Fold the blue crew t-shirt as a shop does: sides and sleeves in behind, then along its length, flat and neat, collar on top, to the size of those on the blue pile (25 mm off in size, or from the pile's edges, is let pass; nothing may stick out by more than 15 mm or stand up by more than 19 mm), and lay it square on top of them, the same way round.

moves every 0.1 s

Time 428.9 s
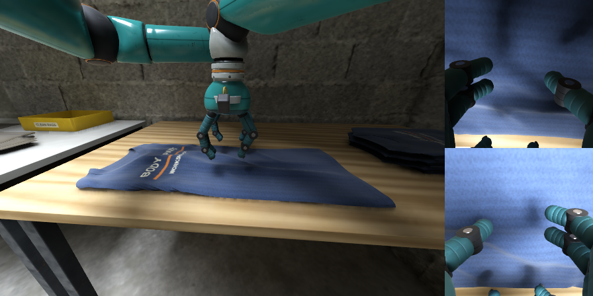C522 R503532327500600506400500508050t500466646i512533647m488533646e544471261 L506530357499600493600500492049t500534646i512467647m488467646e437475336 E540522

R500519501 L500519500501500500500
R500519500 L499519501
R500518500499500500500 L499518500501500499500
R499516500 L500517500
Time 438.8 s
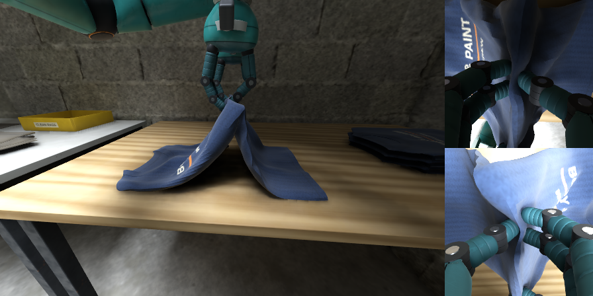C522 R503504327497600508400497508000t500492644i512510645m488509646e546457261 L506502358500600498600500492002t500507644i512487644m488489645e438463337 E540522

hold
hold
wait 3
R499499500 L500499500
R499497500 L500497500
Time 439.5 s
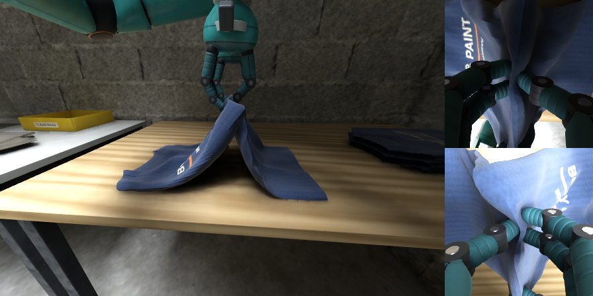C522 R503504327497600509400497508000t500492644i512510645m488509646e547457261 L506502358500600498600500492002t500507644i512487644m488489645e438463337 E540522

R500494499 L500494500
R500492499e501492499 L500492501e500491500
R500490500500500501500 L500490501e499488499
R501488500 L500488500e500488499
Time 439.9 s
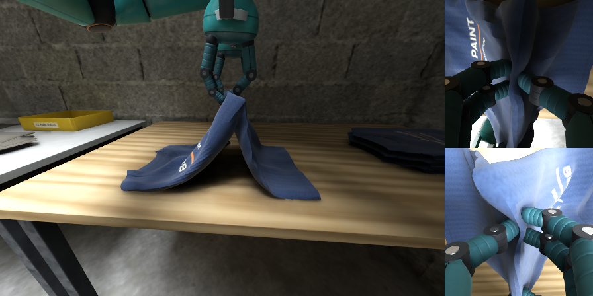C522 R503500327496600509400496508000t500492644i512510645m488509646e547455260 L506499358500600498600500492002t500507644i512487644m488489645e438460337 E540522

R501486500501500501500 L500486500501500500500
R500485500 L500485500e500489499
R500482500 L500482500501500500500e499485498
R500481499501500500500 L500481500e500485498
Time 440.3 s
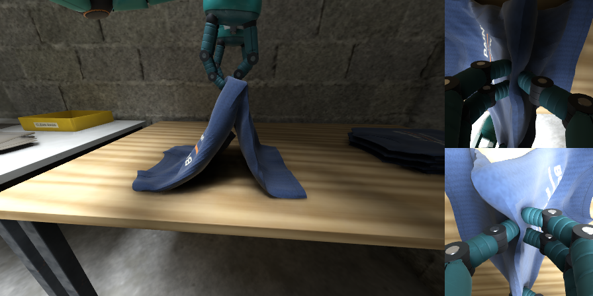C522 R503494327496599510400495508000t500492644i512510645m488509646e547451260 L506493358500600500600500492002t500507644i512487644m488489645e438455336 E540522

R500480500 L500480500501500500500e501485498
R500480500501500501500 L501479501e503485498
R500479500 L501478501e504486498
R501479499501501501500 L500479500501500500500e501486497
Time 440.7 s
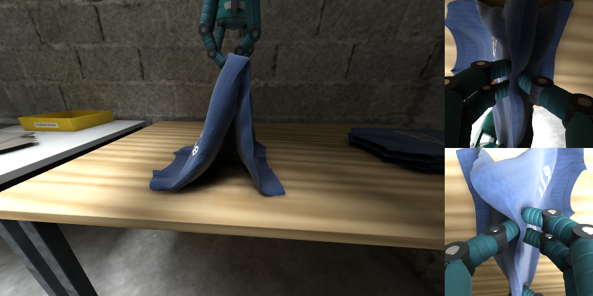C522 R503485327495599512401494508000t500492644i512510645m488509646e546446259 L506484358500600501600500492002t500507644i512487644m488489645e439448335 E540522

R500478500 L500478500e501482496
R500478500501500501500 L500477500501500500500e503481496
R500478500 L500477500e503483496
R501479500 L500479500501500500500e503483496
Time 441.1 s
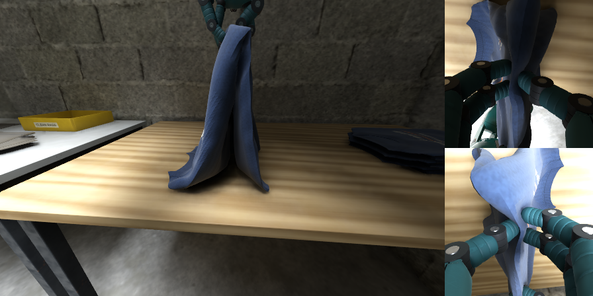C522 R504474327493599513401492508000t500492644i512510645m488509646e544441258 L506473358500600502600500492002t500507644i512487644m488489645e440441334 E540522

R500480500 L500480500e503484496
R499480500501500500500e494492497 L500479501e503484495
R499482500e494490497 L500481501e503485496
R501484500 L500484500501500500500e503488496
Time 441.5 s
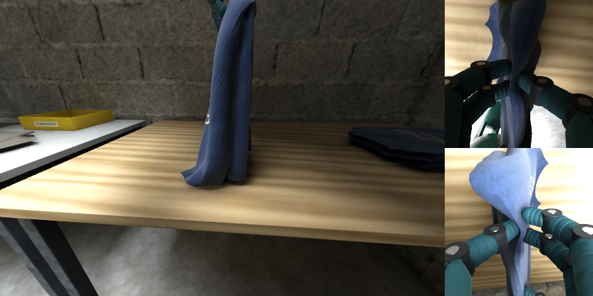C522 R503466327493599514401492508000t500493644i512510645m488509646e541436257 L506464358500600502600500492002t500507644i512487644m488489645e442434332 E540522

R500481500501500500500 L501481499
R500489499 L500489500
R500490500 L500489501e503493497
R500491501 L500490501e502491496
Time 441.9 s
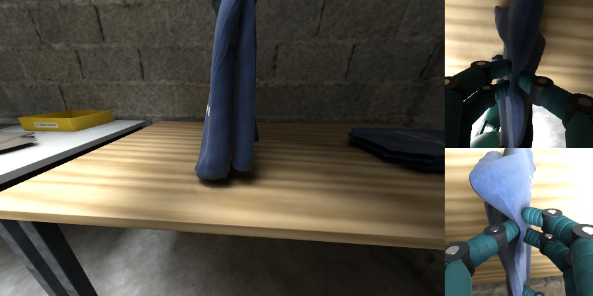C522 R503461327493599514401492508000t500493644i512510645m488509646e537432256 L506460358500600503600500491002t500507644i512487644m488489645e443430330 E540522

R500493500 L500493500e500492496
R500495499 L500495500
R500498500 L500498500
hold
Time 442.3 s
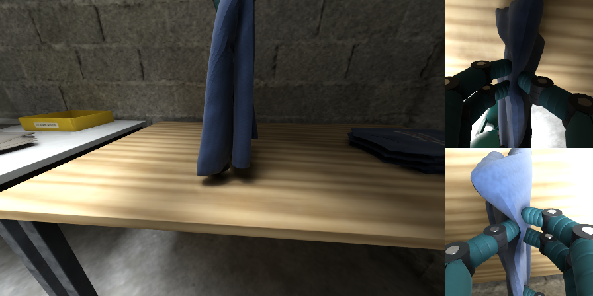C522 R504459327493599514401492508000t500493644i512510645m488509646e535431255 L506458358500600503600500491002t500507644i512487644m488489645e443428329 E540522

hold
hold
hold
hold
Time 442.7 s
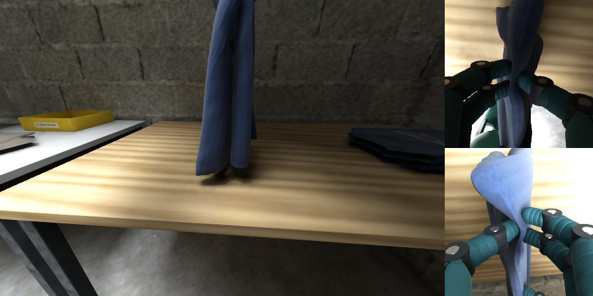C522 R503459327493599514401492508000t500493644i512510645m488509646e535431255 L506458358500600503600500491002t500507644i512487644m488489645e443428329 E540522

hold
hold
hold
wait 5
R500500499500500502500 L500500500501500501500
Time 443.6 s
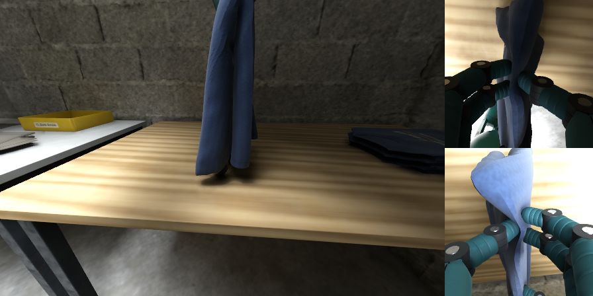C522 R504459327493599514401492508000t500493644i512510645m488509646e535431255 L506458358500600503600500491002t500507644i512487644m488489645e443428329 E540522

R500499499500500503500 L500499500501500502500e503495498
R501499500500500505500 L501499500501500504500e507492497
R501499500501500507500 L501499500501500506500e510493497
R501499500501500509500 L501499500501500507500
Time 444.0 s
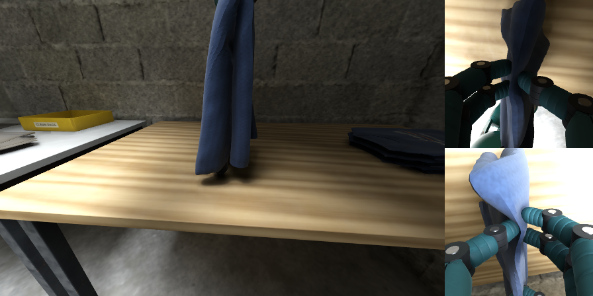C522 R503459327484598515402483508000t500493644i512510645m488509646e540432256 L506457358493600505599507491002t500507644i512487645m488489645e446425328 E540522

R502499500500500510500 L501499500501500507500e512492496
R501499500500500510500 L500499500501500507500
R501499499500500510500 L500499499501500508500
R501500499500500509500 L501499500501500507500e513493496
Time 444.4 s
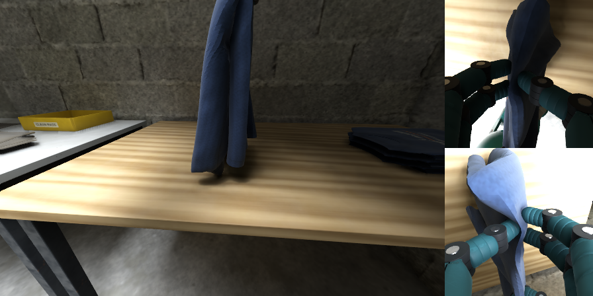C522 R504458327472595515405470508000t500493644i512510646m488509646e548435256 L506457358484598506598517492002t500507644i512486645m488489646e451423327 E540522

R501500500500500508500 L501499500501500506500
R500499500500500506500 L500499500501500504500e507493496
R500500500500500504500 L500501500501500503500e504494496
hold
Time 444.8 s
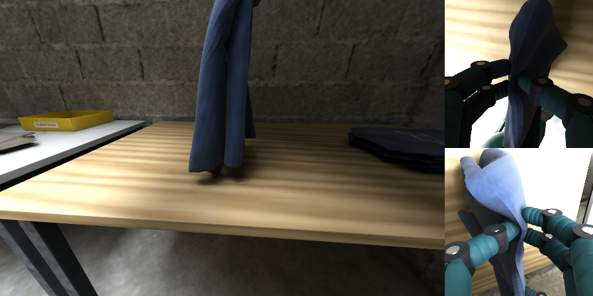C522 R504459327463592515408461508000t500493644i512510646m488509646e552438256 L506457358477597507597524492002t500507644i512486645m488489646e454420325 E540522

R500500499500500501500
hold
hold
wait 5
R499500500 L499499500
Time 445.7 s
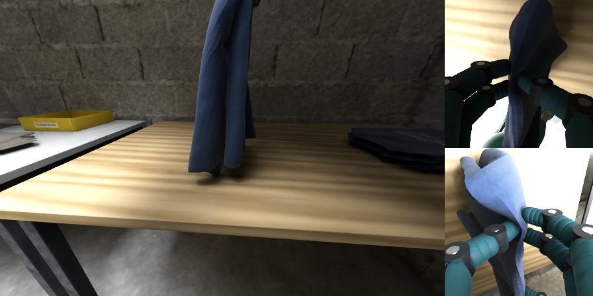C522 R504459327462591515408461508000t500493644i512510646m488509646e553439256 L506457358477597507597524492002t500507644i512486645m488489646e454420325 E540522

R498500500 L497499500 B502499500
R496500499 L496500500 B503497500
R495500499 L496500500 B504496500
R494500499 L494500499 B505495500
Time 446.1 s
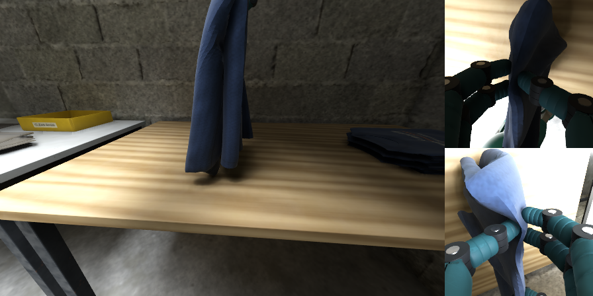C522 R502459326462591515408461508000t500493644i512510646m488509646e552439256 L504457358477597507597524492002t500507644i512486645m488489646e452420325 E540522

R492499499 L491499498 B506494500
R490500498 L490500499 B507494500
R489500498 L490499499 B508493500
R488500498 L488500499 B509492500
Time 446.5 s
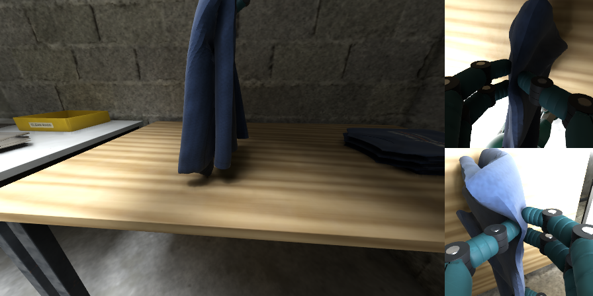C522 R497459326462591515408461508000t500493644i512510646m488509646e549438257 L500457357477597507597524492002t500507644i512486645m488489646e448420325 E540522

R487500498 L487500498 B510491500
R486499498 L486499498 B511490500
R485499498 L485499498 B511490500
R485500498 L485500498 B511489500
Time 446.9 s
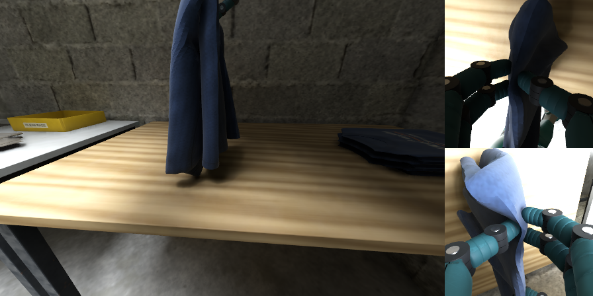C522 R491459325462591515408461508000t500493644i512510646m488509646e545438257 L493457356477597508597524492002t500507644i512486645m488489646e441421325 E540522

R484500497 L484500498 B512489500
R483500497 L484500498 B512489500
R484500498 L484500498 B512489500
R484500498 L483500498 B512489500
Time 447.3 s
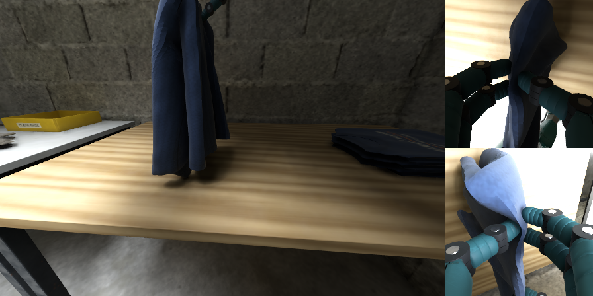C522 R485459324462591515408461508000t500493644i512510646m488509646e541438257 L487457356477597508597524492002t500507644i512486645m488489646e435422325 E540522

R483499497 L483499498e486498496 B512489500
R484499497 L484499498e487497495 B512489500
R485500497 L485499498e487499496 B511490500
R486500498 L486500498e487500496 B511490500
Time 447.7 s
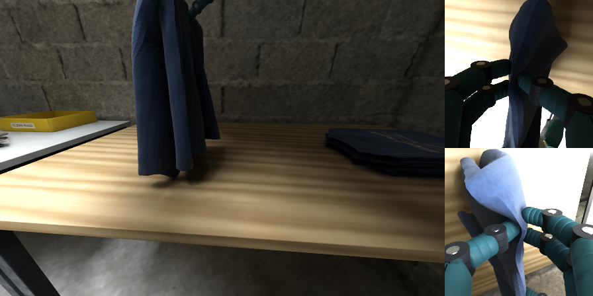C522 R477459323462591515408461508000t500493644i512510646m488509646e536437257 L479457355477597508597524492002t500507644i512486645m488489646e427421323 E540522

R486499498 L486499499e489499496 B510491500
R487500498 L487500499e490500497 B509492500
R489499498 L488499499e491500497 B508492500
R489500498 L489500499e492500497 B508493500
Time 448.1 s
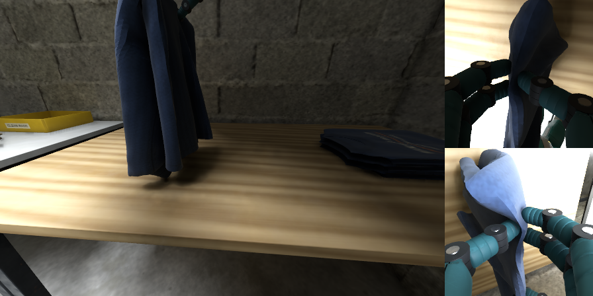C522 R472459323462591515408461508000t500493644i512510646m488509646e532436257 L474457354477597507597524492002t500507644i512486645m488489646e423421321 E540522

R491501498 L492500498e492501497 B507494500
R493499499 L493499499e494499497 B506495500
R494500499 L494500500 B504496500
R495500499 L495500499 B503497500
